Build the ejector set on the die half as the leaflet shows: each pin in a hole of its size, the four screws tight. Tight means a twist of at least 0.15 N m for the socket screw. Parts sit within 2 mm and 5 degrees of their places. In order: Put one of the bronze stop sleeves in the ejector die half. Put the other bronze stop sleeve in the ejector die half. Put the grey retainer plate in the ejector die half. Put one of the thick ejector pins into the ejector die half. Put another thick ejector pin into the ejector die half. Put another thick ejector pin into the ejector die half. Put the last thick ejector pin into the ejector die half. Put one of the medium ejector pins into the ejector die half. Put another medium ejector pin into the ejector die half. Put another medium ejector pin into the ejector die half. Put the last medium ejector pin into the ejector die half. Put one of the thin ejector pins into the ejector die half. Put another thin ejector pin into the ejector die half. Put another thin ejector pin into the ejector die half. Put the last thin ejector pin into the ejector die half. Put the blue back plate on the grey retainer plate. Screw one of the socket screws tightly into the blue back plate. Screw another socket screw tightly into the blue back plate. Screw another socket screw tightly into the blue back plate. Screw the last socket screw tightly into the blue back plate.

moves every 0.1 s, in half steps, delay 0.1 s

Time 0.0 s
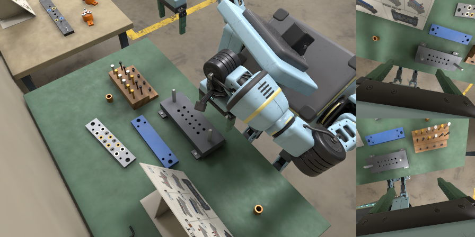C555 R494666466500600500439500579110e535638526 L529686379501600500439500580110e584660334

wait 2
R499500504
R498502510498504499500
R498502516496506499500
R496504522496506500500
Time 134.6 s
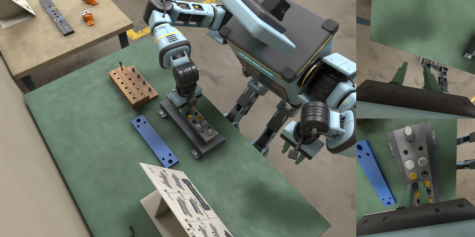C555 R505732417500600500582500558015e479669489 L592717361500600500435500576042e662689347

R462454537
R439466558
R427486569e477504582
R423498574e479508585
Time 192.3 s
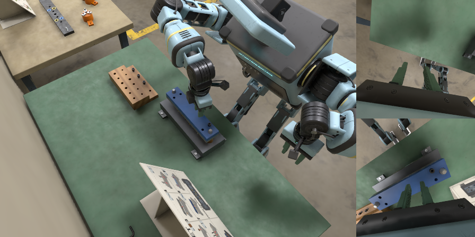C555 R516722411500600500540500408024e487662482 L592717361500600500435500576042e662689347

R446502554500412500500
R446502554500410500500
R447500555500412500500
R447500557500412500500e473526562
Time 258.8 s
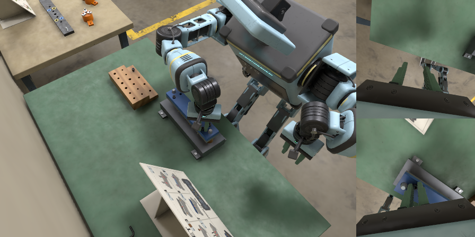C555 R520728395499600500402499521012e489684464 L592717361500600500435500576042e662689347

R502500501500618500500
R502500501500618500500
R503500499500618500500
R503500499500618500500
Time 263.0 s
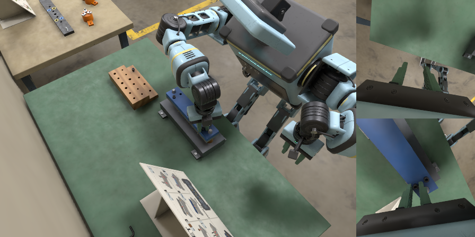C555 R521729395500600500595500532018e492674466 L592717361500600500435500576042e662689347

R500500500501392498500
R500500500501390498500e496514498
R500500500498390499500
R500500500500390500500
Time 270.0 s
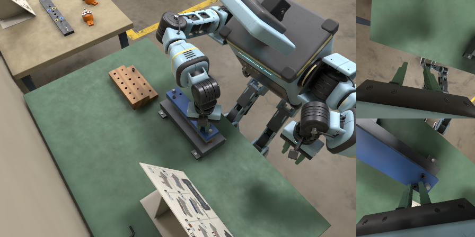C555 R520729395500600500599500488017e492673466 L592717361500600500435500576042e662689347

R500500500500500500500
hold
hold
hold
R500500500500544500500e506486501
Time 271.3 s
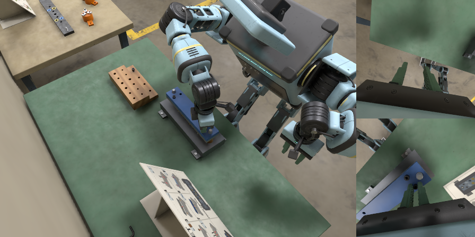C555 R521729395500600500505500400012e497664467 L592717361500600500435500576042e662689347

hold
hold
hold
R500500500500502500510
R500500500500500500505
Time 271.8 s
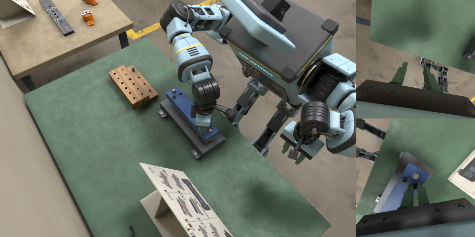C555 R521729395500600500486500401012e498662468 L592717361500600500435500576042e662689347

R500500500500500500500
hold
R496490503
R494472508
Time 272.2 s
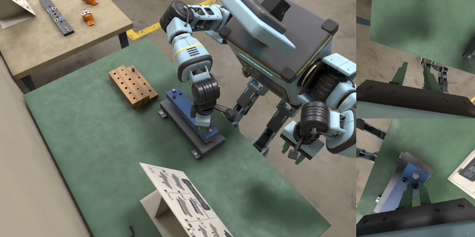C555 R521729395500600500486500401017e498662468 L592717361500600500435500576042e662689347

R484466519500484500507
R472480535500456500500
R460492552500434500500
R447498566500420500500
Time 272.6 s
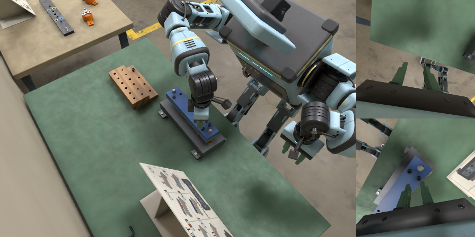C555 R517723399500600500501500400024e495660473 L592717361500600500435500576042e662689347

R442500572500414500500
R440500575502412501500e449518575
R440500575502414501500e454520578
R440502575501414498500e458524580
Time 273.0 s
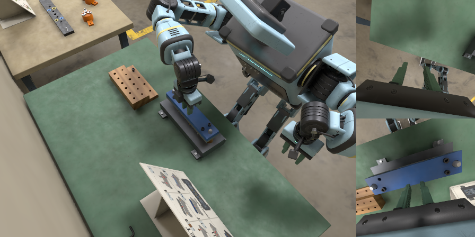C555 R505723415499600500560500420024e482664488 L592717361500600500435500576042e662689347

R440502575501412498500e464526580
R441500574500412500500
R439500573500412500500
R438498575500412500500
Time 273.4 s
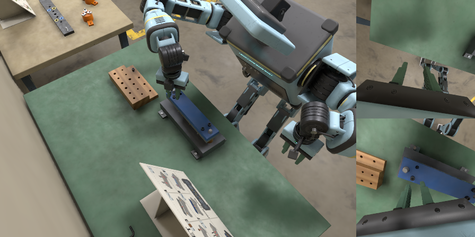C555 R491723431500600499597500474024e474670507 L592717361500600500435500576042e662689347

R439500577502412501500
R440500575502412501500e493526576
R440500575500412500500e498524579
R440498575500412500500e502526576
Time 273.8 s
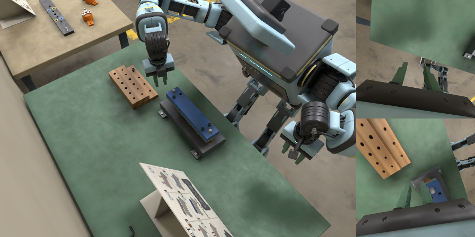C555 R478723448500600500592500539024e471677524 L592717361500600500435500576042e662689347

R440498575500412500500e505526569
R440500575500412500500e509526566
R441500574500414500500
R441500574502414501500
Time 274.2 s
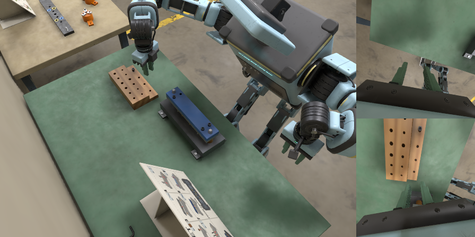C555 R465723465500600499548501588024e472683540 L592717361500600500435500576042e662689347

R443500573502416501500
R444500571500416500500
R447500566499416502500e516510541
R458504551499418502500
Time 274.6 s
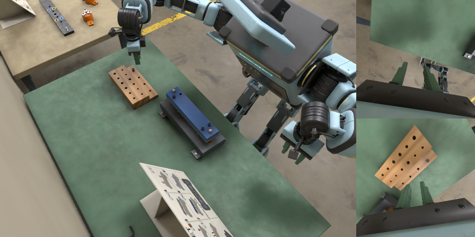C555 R452723481500600500486500599024e475689552 L592717361500600500435500576042e662689347

R468514540502432501500
R473534534502464501500
R479550525
R488562516
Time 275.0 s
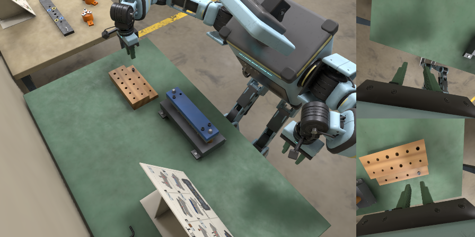C555 R444726491500600500443500582024e477692558 L592717361500600500435500576042e662689347

R497566505500500500500
R500568500
R501566498
R500556500
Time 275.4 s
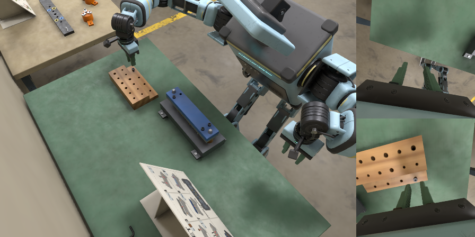C555 R442741493500600500442500582024e478696561 L592717361500600500435500576042e662689347

R500540500
R500518500
R500504500
hold
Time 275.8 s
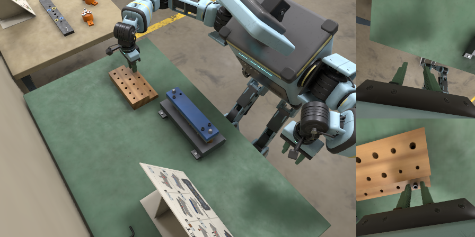C555 R442750493500600500442500582024e478698561 L592717361500600500435500576042e662689347

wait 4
R500500500500500500476
hold
hold
hold
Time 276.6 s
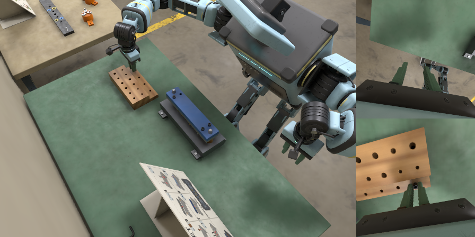C555 R442750493500600500442500582012e478698561 L592717361500600500435500576042e662689347

R500492500
R500470500
R500442500e500482496
R500414500e499472493
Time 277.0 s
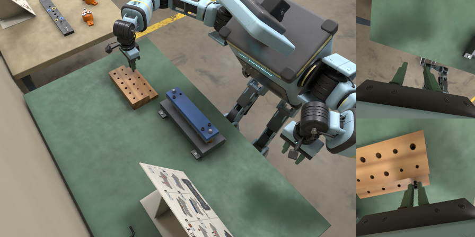C555 R442745493500600500442500582011e478698561 L592717361500600500435500576042e662689347

R504398497
R509394491
R522410477502492501500
R546442453502472501500
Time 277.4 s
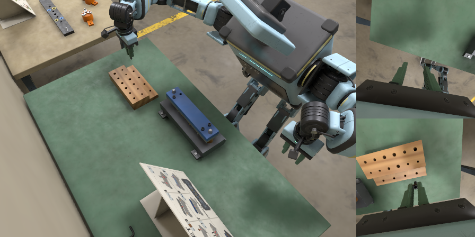C555 R444723492500600500442500581011e477692559 L592717361500600500435500576042e662689347

R568474435501458498500
R577492426501454498500e486480460
R581498423500454500500e487474454
R581500423498454499500
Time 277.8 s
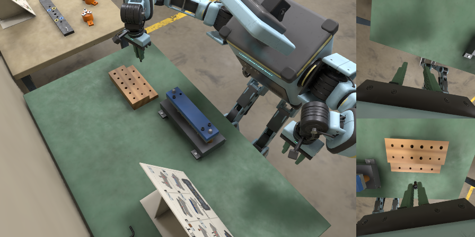C555 R459718477499600501420499560011e474687550 L592717361500600500435500576042e662689347

R579502422499456497500
R578502424501456498500
R578500424500456500500e490476427
R581500423498454499500
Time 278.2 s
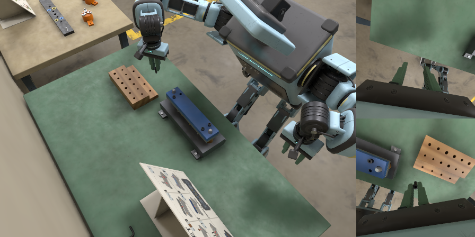C555 R476718460500600501404499529011e471683536 L592717361501600500435500576042e662689347

R580500425498456499500
R575502427501458498500
R567502434500460500500e505486418
R548506454498470499500e507488448
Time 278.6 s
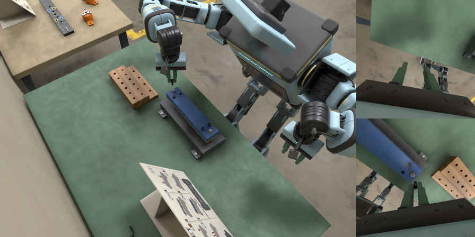C555 R493718444500600501400500496011e470679517 L592717361501600500435500576042e662689347

R529512472498482499500
R516522485
R508526493500498500500
hold
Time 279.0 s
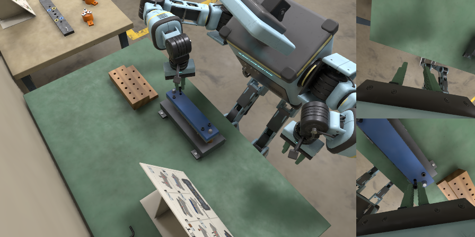C555 R499722438500600500401500484011e471678509 L592717361500600500435500576042e662689347

R500504500
hold
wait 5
R500502500
R498508499
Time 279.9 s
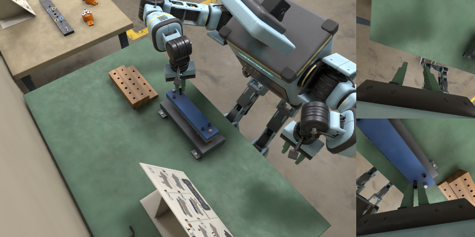C555 R499723438499600500401500484011e471679508 L592717361500600500435500576042e662689347

R500516500
R500518500
R500516500
R500512500
